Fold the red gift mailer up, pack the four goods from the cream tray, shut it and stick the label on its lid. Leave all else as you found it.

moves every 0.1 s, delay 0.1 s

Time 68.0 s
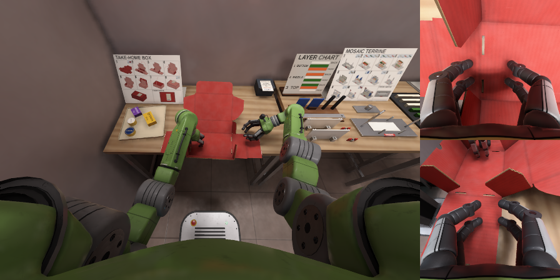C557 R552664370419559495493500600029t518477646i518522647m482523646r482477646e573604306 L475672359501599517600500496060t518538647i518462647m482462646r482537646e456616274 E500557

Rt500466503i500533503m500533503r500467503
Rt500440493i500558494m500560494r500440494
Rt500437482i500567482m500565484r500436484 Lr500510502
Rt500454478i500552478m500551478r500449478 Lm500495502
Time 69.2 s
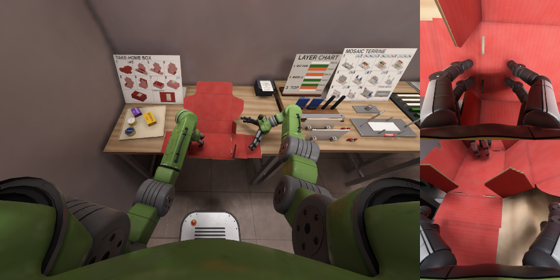C557 R549667370419559492491501600126t518399627i518601630m482600630r482398629e573604307 L475672359500598517600500496060t518538647i518462647m482462647r482537646e456616274 E500557

R474509499499497499500 Lm500494502
R474504498499497499500
R476502496500498500500
R482501489501500500500 Lr500512502
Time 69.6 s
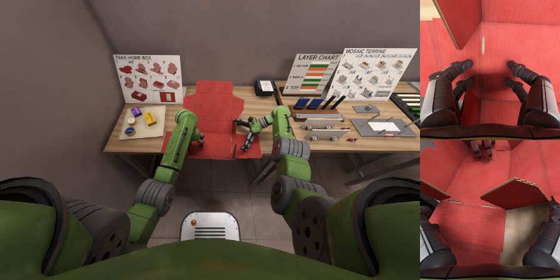C557 R538670369420559488487503599126t518399627i518601630m482600630r482398629e568606308 L475672359501599517600500496060t518538647i518462647m482462647r482537646e456616274 E500557

R487501481501502500500
R491502475501503501500i500502499
R493503475502503501500i500502499 Lm500494501
R495505481503503501500i500501499
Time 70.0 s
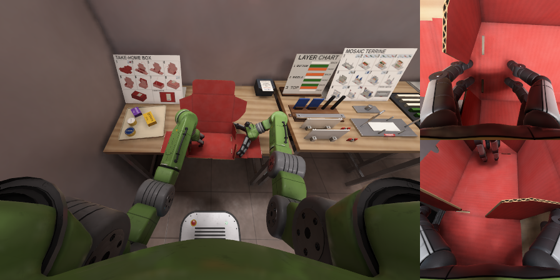C557 R533671361420559493491501600126t518399627i518604627m482600630r482398629e563612297 L475672359501599517600500496060t518538647i518462647m482462647r482537647e456616274 E500557

R496506487505504501500i500498502 Lr500513502
R497508491506504500500i500496503
R497508494506504500500
R495505498505505501500i500497503
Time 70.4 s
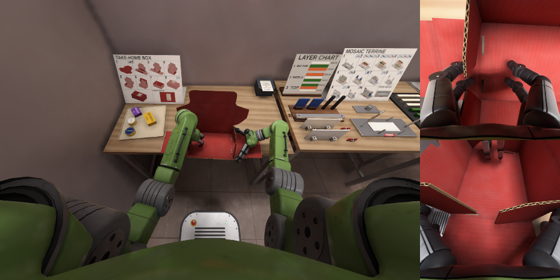C557 R532673356419559503498492600126t518399627i518604627m482600630r482398629e560617284 L475672359501599517600500496060t518538647i518462647m482462646r482537647e456616274 E500557

R494503499503506501500i500498502
R494501499501505501500
R494498499498504501500i500496503 Lm500493502r500514501
R494495500496503502500
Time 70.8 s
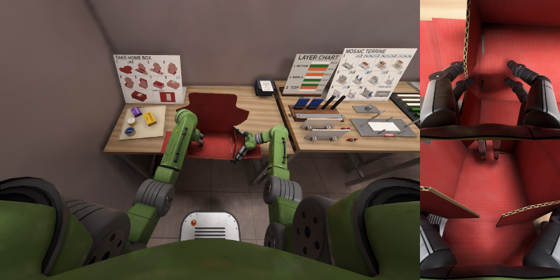C557 R530674356419558511506489599126t517399627i518605627m482600630r482398629e558620278 L475672359501599517600500496060t518538647i518462647m482462646r482537647e456616274 E500557

R493493501495503503500i500495504 Lr500515501
R492492501494502504500t503501500 Li500501500
R491491502493501506500 Lm500495501r500517502
R491493503494500507500
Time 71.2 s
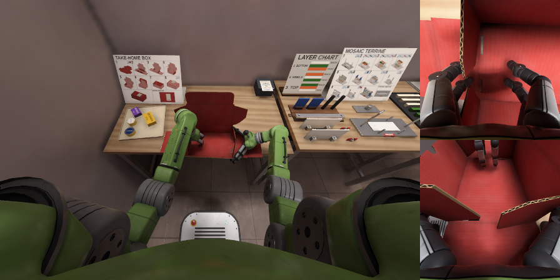C557 R528671355416554509507494600126t516399627i518603628m482600630r482398629e558619278 L475671359502599517600499495061t518538647i518461647m482460648r482535645e456616274 E500557

R492494504495500507500t504500500i500496503 Li500502499m500497500r500519503
R493496504496500504500t505500500m500503498 Lm500499500
Rt505500500 Lm500500499r500520503
Rt503500500 Lm500501500
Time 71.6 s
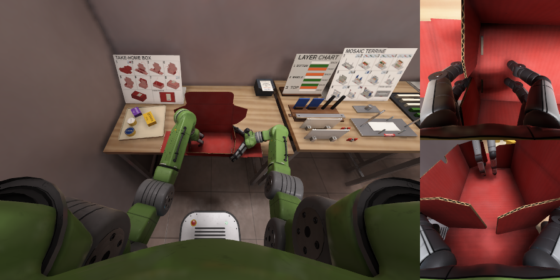C557 R527669356412546507507498600126t519399627i518602629m482602629r482398629e559618281 L475671359502599517600498495059t518538647i518462646m482458647r482536645e456616274 E500557

Lr500520503
R496499500t501500500 Li500499501m500502500
hold
Rt499500500 Lm500503500r500521503
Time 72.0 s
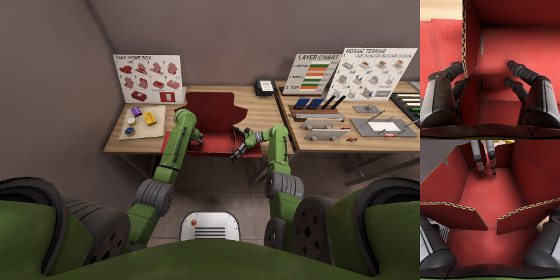C557 R527669356412546507508500600126t521399627i518602629m482603628r482398629e559618281 L475671359502598517600498495060t518538647i518462646m482459647r482536646e456616274 E500557

Ri500498502 Lm500504500
Lr500521502
R496500500t499500501i500499501m500493504r500506504 L500510497t500495500i500505500m500505500r500500502
R496502500i500499501 L500500497m500505500r500496501
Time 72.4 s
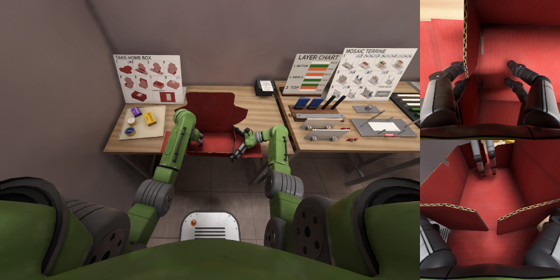C557 R527669356412546507508500600126t520399627i518603628m482603628r482398629e559618281 L475671359503598517600498495060t518538647i518461647m482460647r482537646e456616273 E500557

R498502500t499500500 L499494498t500495500i500505500m500505500r500495501
R502501499500499499500t499505503i500493505m500497503r500504503 L496491500501500502500t500495500i500499500m500505500r500495500
R504500498t500506504i500492506m500497503r500504503 L494490501501501501500t500495500m500505500r500494500
R506500498t500506504i500492506m500496503r500505503 L493492502t500494500m500505500r500494500
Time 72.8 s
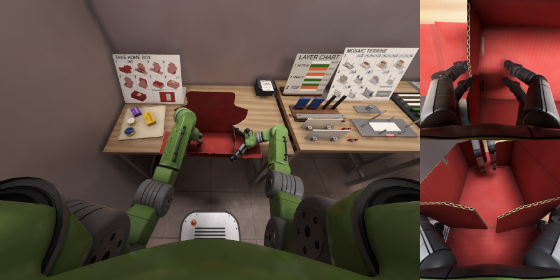C557 R528670355412547506507501600126t518400628i518601629m482595633r482405633e560618280 L474669358501599517600500495050t518531647i518465647m482465647r482531647e456615272 E500557

R507500499t500505504i500494504m500495503r500506503 L495494502500501500500t500494500m500505500r500494500
R507501499t500505503i500495503m500495502r500505503 Lt500494500m500505500r500494500
R505501499t500506504i500493504m500493503r500507503 L501499500t500494500m500505500r500494500
Rt500507505i500491505m500491504r500509504 L502500499t500494500m500505500r500494500
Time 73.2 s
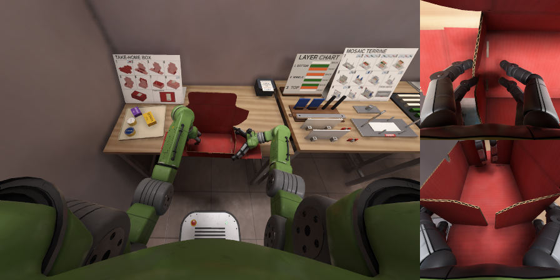C557 R531670355412547506507501600126t518405631i518596633m482589637r482411637e561618281 L473667359501599517600500494044t518524647i518463647m482471647r482524647e456614273 E500557

Rt500507505i499490506m500492504r500509504 Lt500494500m500505500r500494500
Rm500492504r500507504 L501500498t500494500m500506500r500494500
Rt500502502i499497502m500496502r500503502 L502499499t500494500m500506500r500494500
Rt500499500i499499500m500498501r500502501 Lt500494500m500506500r500494500
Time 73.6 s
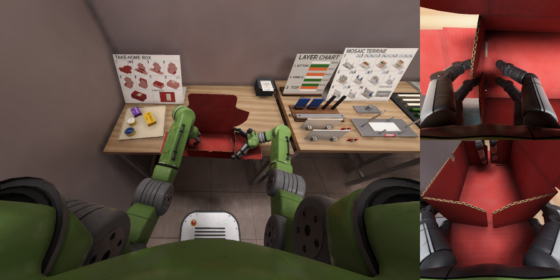C557 R531670355412547506507501600126t519410635i518590636m482583640r482416639e561618282 L474667359501599517600500494037t518516647i518463647m482476647r482518647e456614273 E500557

Ri500501499m500501499r500501500 L501500499t500494500m500506500r500494500
Rt500499499m500503498r500498499 L502500499t500494500m500506500r500494500
Rt500499499i500501499m500504498r500497498 L502500499t500494500m500506500r500494500
Ri500501499m500504498r500496498 L501500499t500494500m500506500r500493500
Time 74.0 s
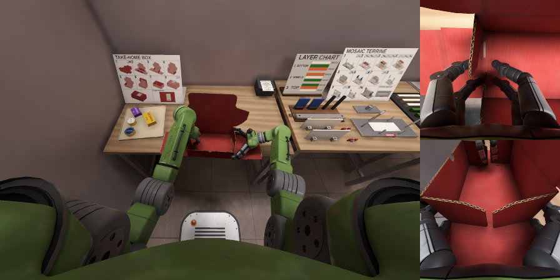C557 R531670355412547506507501600126t519408634i518592635m482585639r482415639e561618282 L475667359501599517600500494030t518509647i518463647m482482647r482511647e456614273 E500557

Rt500501501i500499501 L501500499m500506499r500494499
Rm500502499 L502499499m500507499
Rt500501501 L502499499m500506500
Ri500498501 L502499499t500497498i500504499m500504498r500496498
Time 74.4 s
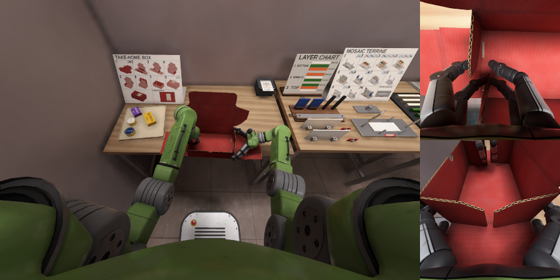C557 R531670355412547506507501600126t519407634i518593634m482588637r482412637e561618282 L475667359501599517600500494025t518504647i518463647m482488647r482505647e456614273 E500557

Lt500489494i500517496m500515492r500484492
Lt500481489i500531491m500527484r500472483
Rm500501499r500499499 Lt500478486i500538486m500535477r500464475
Lt500485490i500527489m500535477
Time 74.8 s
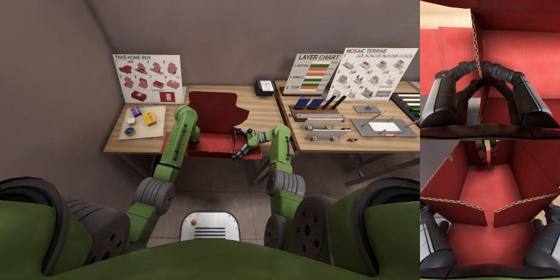C557 R531670355412547506507501600126t519407633i518593634m482589637r482412637e561618282 L476667359501599517600500494000t518493641i518479644m482490646r482503646e457614273 E500557

Lt500487491i500523491r500466475
Lm500536477
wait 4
R500499499
hold
hold
hold
Rt500501501i500499501 L500501499
Rt500501500i500500501 L501502498
Rt500499499i500501499m500501499r500499499 L501504498
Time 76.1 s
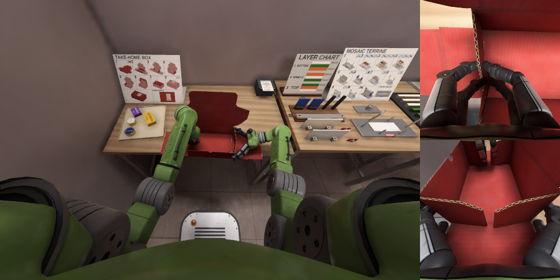C557 R531670355412547506507501600126t519406633i518593634m482590636r482411636e561618282 L476667359501599517600500494000t518493641i518479644m482490646r482502645e457614273 E500557

R501499499t500498498i500502499m500503499r500497499 L501505499
R508497498t500497497i500503498m500504498r500496498 L502506499500500500500
R517493498t500496497i500504498m500504498r500496498 L502507499
R526487497t500494495i500507495m500509494r500491494 L500507499
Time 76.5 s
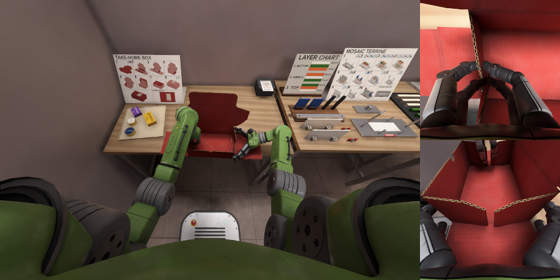C557 R533670355412547506507500600126t519405632i518596633m482592635r482408635e562617282 L477668359501598518600500494000t518492641i518479643m482490646r482502645e457615274 E500557

R533481495499501500500i500506496r500491494 L499506499
R536479493494506500500m500507495
R535479491488512499500r500495497
R527483490481518499500m500503498
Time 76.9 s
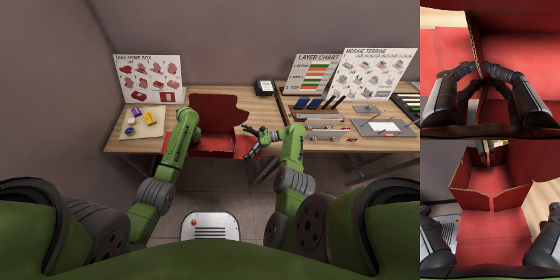C557 R546663353412547508511504599126t519399627i518602629m482599631r482401631e567613282 L477668359501598518600500494000t518492641i518479643m482490646r482502645e457615274 E500557

R520487491476523499500
R516491491474526499500
R515492491474526499500e493496480
R515492491474526499500e492504482 Le500501501
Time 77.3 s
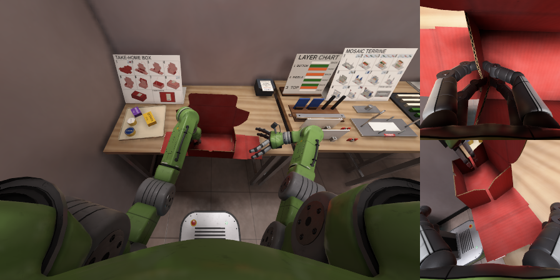C557 R557657349418553520543534583126t519399627i518603628m482602629r482397629e566608274 L477668359501598518600500494000t518492641i518479643m482490646r482502645e457615274 E500557

R515491492474526499500
R514491492473526499500
R514491492474526499500
R514492492474526499500
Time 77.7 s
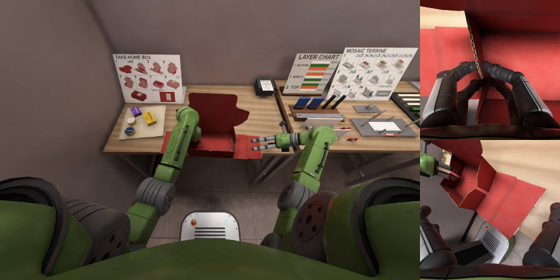C557 R564653346429564528569559541126t519399627i518603628m482602629r482397629e563606267 L477668359501598518600500494000t518492641i518479643m482490646r482502645e457614274 E500557

R513493493476524499500
R508495496485515499500
Re501524503
R500500500499500500500
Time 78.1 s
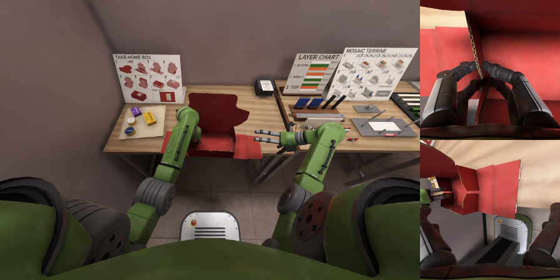C557 R570650343439574527576564495126t519399627i518603628m482602629r482397629e562604265 L477668359501598518600500494000t518492641i518479643m482490646r482502645e457614274 E500557

hold
hold
R499499500t500505506i500495505m500495505r500505505
Rt500515513i500489508m500489508r500512509
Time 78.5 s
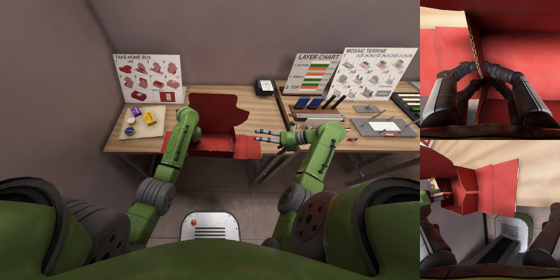C557 R570651343439575527576564495126t519399627i518603628m482602629r482397629e562604265 L477668359501598518600500494000t518492641i518479643m482490646r482502645e457614274 E500557

Rt500521515i500486510m500486510r500514510
Rt500515510i500486509m500486509r500514509
Rt500520510i500485508m500485508r500515508
Rt500524510i500485507m500485507r500515507
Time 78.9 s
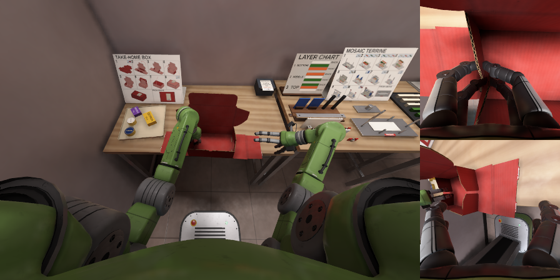C557 R570650343439575527576564495126t519419642i518588639m482588639r482412639e562604265 L477668359501598518600500494000t518492641i518479643m482490646r482502645e457614274 E500557

Rt500523509i500485507m500485507r500515507
Rt500516505i500484506m500484506r500516506
Rt500509502i500484505m500484505r500516505
Rt500506501i500484504m500484504r500516504
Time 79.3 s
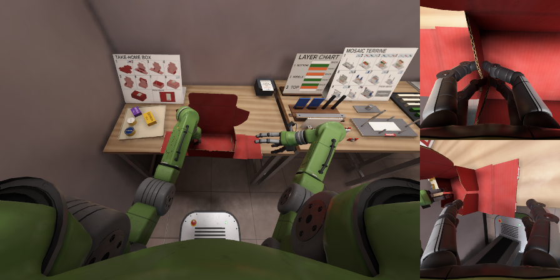C557 R570650343439575527576564495110t519444652i518570647m482569647r482430648e562604265 L477668359501598518600500494000t518492641i518479643m482490646r482502645e457614274 E500557

Rt500506500i500484503m500484503r500516503
Rt500507500i500484502m500484502r500516502
R499500499t500485495i500507497m500508496r500491496 Le499495500
R500502497499499500500t500484494i500506497m500508496r500492496
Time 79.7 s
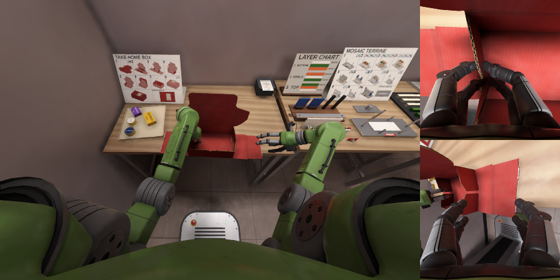C557 R570651343439574527576564495083t519452653i518551650m482551651r482449651e562604265 L477668359501598518600500494000t518492641i518479643m482490646r482502645e457614274 E500557

R501505495498498500500t500492494i500502496m500503496r500496495 L499506499
R501507494497498501500t500507497i500494498m500493498r500505498e503504503 Le500501500
R501506494497498501500t500515499i500491499m500490499r500509499e503505503 L499507499e500500500
R502505494497497500500t500515500i500489500m500488500r500512500
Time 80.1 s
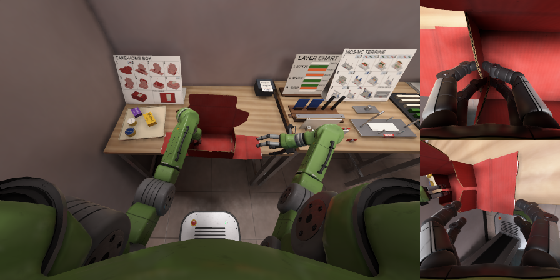C557 R571654341437575523576565495094t519444647i518554647m482554647r482445647e563605266 L477669359501598518600500494000t518492641i518479643m482490646r482502645e457614274 E500557

R501506493497497500500t500509500i500488500m500488500r500512500
R501505494497497501500i500488500m500487500r500512500
R501505494497498501500t500503500i500488500m500488500r500512500
R501506494497498500500t500505500i500488500m500488500r500512500
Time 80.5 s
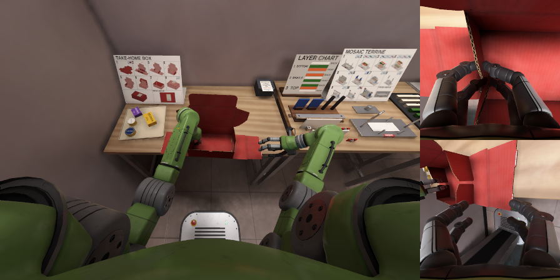C557 R572656338436575517575566495070t519455647i518541647m482540646r482458647e564605267 L477669359501598518600500494000t518492641i518479643m482490646r482502645e457614274 E500557

R501506494497497500500t500507500i500488500m500488500r500512500
R501506494497497501500t500509500i500488500m500488500r500512500 Lt500488492m500536476
R501506494497498501500t500512500i500495500m500495500r500510500
R501506494497498500500t500512500i500495500m500495500r500505500
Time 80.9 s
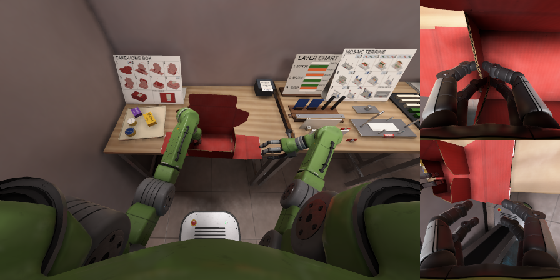C557 R572659335434575511575566495047t519464647i518527647m482526647r482472647e566605268 L477669359501598518600500494000t518492641i518479643m482490646r482502645e457614274 E500557

R502506494497497500500i500499500m500499500r500501500
R502505494497497501500t500506498i500487497m500487497r500511497
R501505495498498501500t500502500i500498500m500498500r500502500
R500503497499499500500t500505499i500494499m500495499r500506499
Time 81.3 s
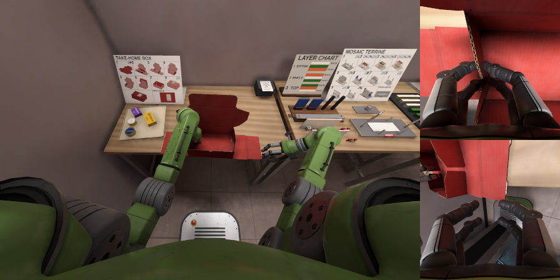C557 R573662333433574505574567495030t519475646i518520646m482520646r482479646e567605270 L477669359501598518600500494000t518492641i518479643m482490646r482502645e457614274 E500557

Rt500512497i500487496m500487496r500513496
Rt500499500i500502500m500502500r500498500
R499500500t500498501i500506501m500506501r500494501
Ri500510503r500490503
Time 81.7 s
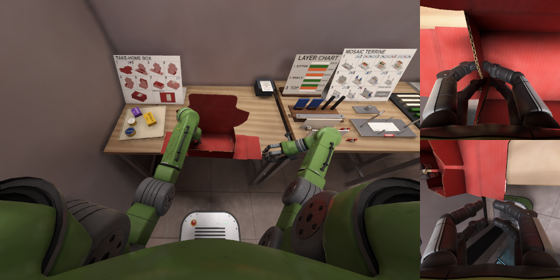C557 R573662332433574505574567495019t519480645i518515644m482514644r482485644e567605270 L477669359501598518600500494000t518492641i518479643m482490646r482502645e457614274 E500557

Rm500506502
hold
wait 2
R499500501
hold
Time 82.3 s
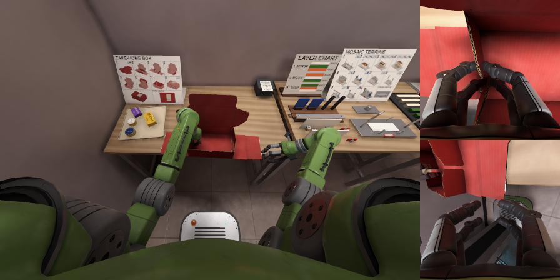C557 R573662332433574505574567495029t519477646i518522647m482523647r482477647e567605270 L477669359501598518600500494000t518492641i518479643m482490646r482502645e457614274 E500557

hold
hold
R499516497
R497532496
R493532500
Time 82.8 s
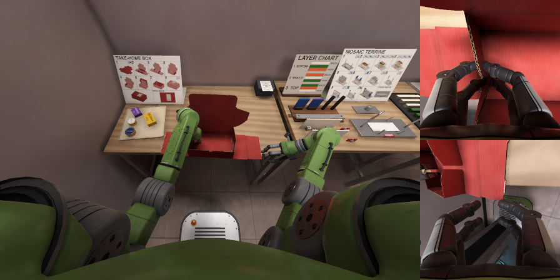C557 R573665332433574504574567495029t519477646i518522647m482523647r482477647e567606270 L477669359501598518600500494000t518492641i518479643m482490646r482502645e457614274 E500557

R488523505
R480513505
R476503503
R482489502
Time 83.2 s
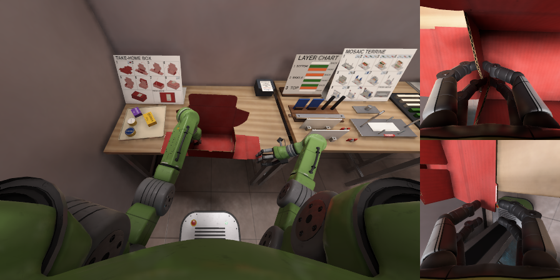C557 R568676333433574504574567495029t519477646i518522647m482523647r482477647e565612270 L477669359501598518600501494000t518492641i518479643m482490646r482502645e457614274 E500557

R490479502
R495474507500501499500
R497474513501501498500
R496475523502502496500
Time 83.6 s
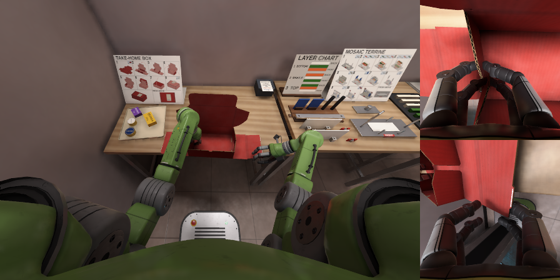C557 R563669334434575505575566495031t519477646i518524647m482523647r482477647e562609268 L477669360501598519600500494000t518492641i518479643m482490646r482502645e457613274 E500557

R494476530503502493500
R492476533504503491500i500498499 Lt500489493m500536475
R487475533505504490500
R480474530506504488500i500497499m500499499
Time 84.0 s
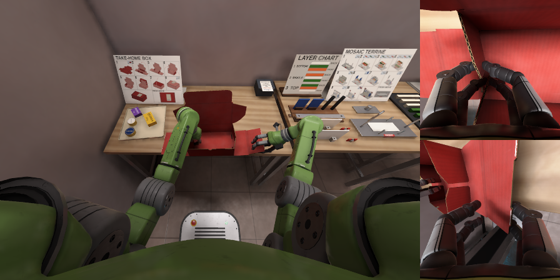C557 R561659346442581510581559495031t519477646i518524647m482524647r482477647e562605272 L477668360501598519600500494000t519492640i518479643m482489646r482502645e457613274 E500557

R474474525506504486500m500498499 L499510497
R467476515505503486500 Lt499488491i500524490m500535477r500467476
R462477506504502488500i500496499
R458482499503502491500
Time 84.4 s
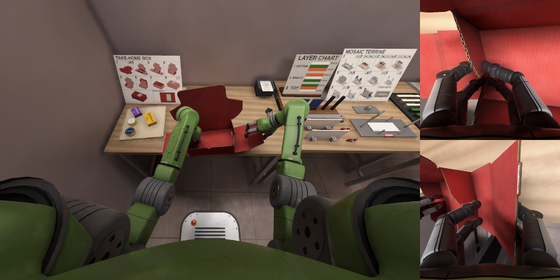C557 R551648357460590519591542494032t519477646i518525647m482525647r482477647e555603272 L477668360501598519600500494000t519491640i518478643m482488646r482501644e457613274 E500557

R455487495502501494500i500495499m500495499
R456491491501500495500m500495499
R457494488500500496500
R460497486499500499500i500501500
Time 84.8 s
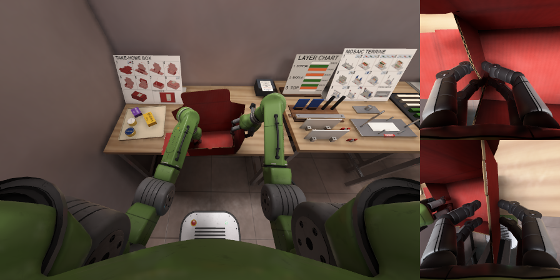C557 R533642356471593523595531493028t519477646i518521646m482525647r482477647e549605267 L477669360501598519600500494000t518492640i518479643m482489646r482501645e457613274 E500557

R464502487500500502500m500495499
R469514492500499505500i500502501
R474527498500500507500m500485497
R485535500500500506500m500488498
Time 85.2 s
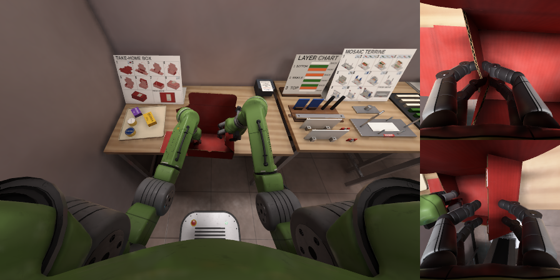C557 R518643351471593523595531494029t519477646i518522646m482528647r482477647e546607264 L477669360500598518600501494000t519492640i518479643m482488646r482501645e457614274 E500557

R495536500500500505500m500491499
R500524500m500496500
R502506500m500501501 Lt500488491i500523491m500536478
R507482501502501498500i500501500m500504502
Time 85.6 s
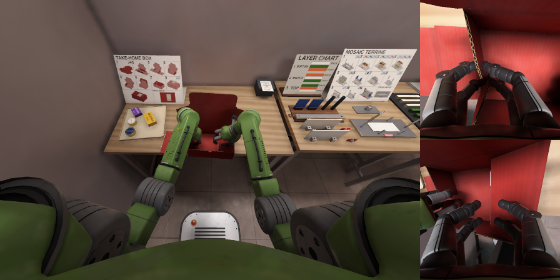C557 R514655351465591523593537493029t519477646i518522647m482514645r482477647e547613262 L477669359500598518600501494000t518492640i518479643m482488646r482501645e457614274 E500557

R514463503503501497500m500507502
R526458508503501497500m500507502
R537463512503501497500m500505501
R544469514503501497500
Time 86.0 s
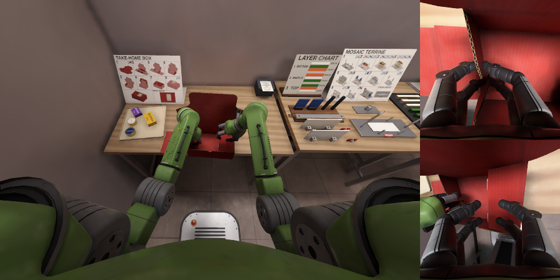C557 R520643353468591527594534494030t519477646i518523647m482519646r482477647e547608263 L477669359500598518600501494000t519492640i518479643m482489646r482501645e457614274 E500557

R549475514503501497500m500502500
R553486511503501499500
R555494508503501500500
R556498507503501501500
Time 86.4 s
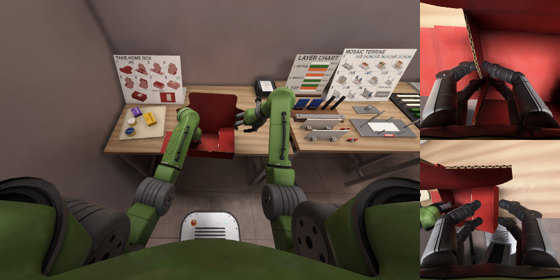C557 R541632358471590532594532494030t519477646i518523647m482522647r482477647e551605268 L477669359500598518600501494000t519492640i518479643m482488646r482501645e457614274 E500557

R555502506502501501500
R549511505501501501500
R540521504
R522532503500500501500
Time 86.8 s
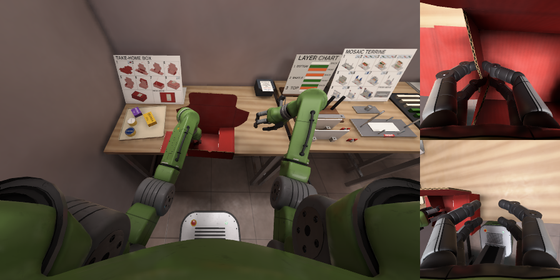C557 R565634361469589534594535494030t519477646i518523647m482523647r482477647e558604272 L477669359500598518600501494000t519492640i518479643m482488646r482501645e457614274 E500557

R504538501499500501500
R497526500499500500500
Lt500487491i499523492r499467475
hold
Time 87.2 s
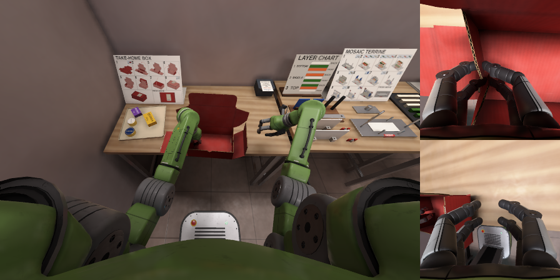C557 R570647362467589533593536494030t519477646i518523647m482523647r482477647e560609273 L477669359500598518600501494000t519492640i518479643m482488646r482501645e457614274 E500557

hold
R480502501t500497500i500503500m500503500r500497500
R462503502500501499500t500492500i500508500m500508500r500492500
R458500501502502496500
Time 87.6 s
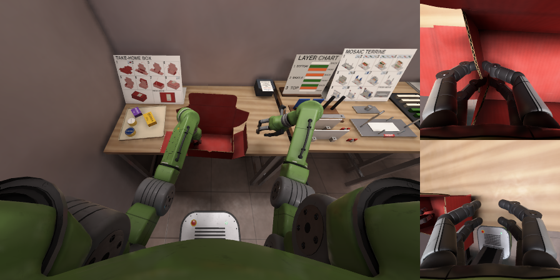C557 R567648362468589533593536494031t519477646i518524647m482523647r482477647e559609272 L477669359500598518600501494000t519492640i518479643m482488646r482501645e457614274 E500557

R461495501504502492500
R463494501506502490500
R465494501507502489500r500498500
R465497501509502489500
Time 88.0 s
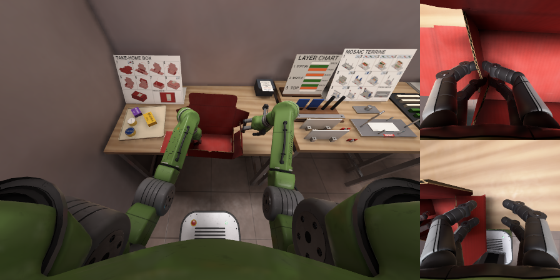C557 R548646363481590540597524492046t519469646i518531647m482530647r482470647e550612264 L477669359500598518600501494000t519492640i518479643m482488646r482501645e457614274 E500557

R465500501511502490500
R468506500516502489500
R473511500521502488500r500498500
R483516500519502490500
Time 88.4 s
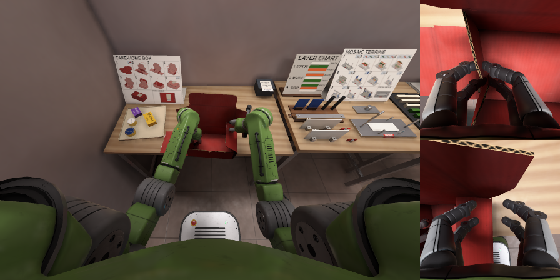C557 R536646364495584555599511492046t519469646i518531647m482531647r482470646e548616257 L477669359500598518600501494000t519492640i518479643m482488646r482501645e457614274 E500557

R493522502514501492500
R499526502509500495500r500496501
R501526502507499498500
R501526501505500499500r500497501
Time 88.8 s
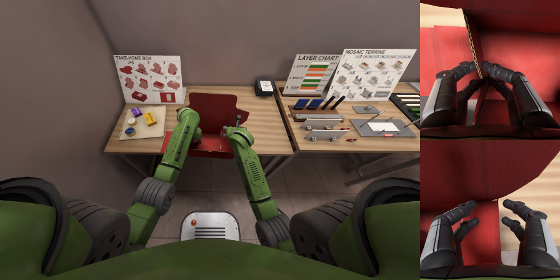C557 R531653366506569572600501492046t519469646i518531647m482531647r482469646e549623248 L477669360501598518600501494000t519492640i518479643m482488646r482501645e457614274 E500557

R502528501504500499500 Li499522493m499535479
R502525501505500499500r500501501 Li499522493m499535479r499466474
R503520501506501499500r500503501
R502512501504500499500r500504501
